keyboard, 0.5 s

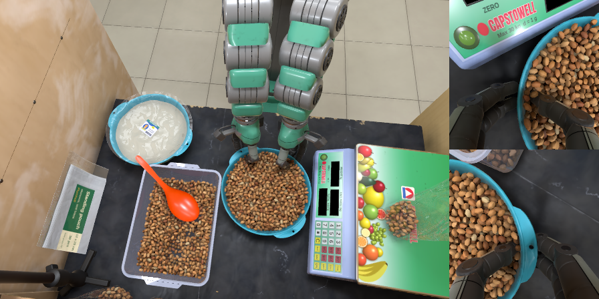R 23 793 318, -1 96 -28, -45 25 86, 0, tips 0 -13 144, 12 2 145, -12 0 145. L 143 793 298, 4 94 -34, -66 -23 -72, 13, tips 0 16 145, 12 -15 146, -12 -14 146. Camera 832, -4 92 39, 100 4 0

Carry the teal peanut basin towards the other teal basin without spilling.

L> r5 z29 thumb 0 12 0 index 0 -6 0 middle 0 -6 0
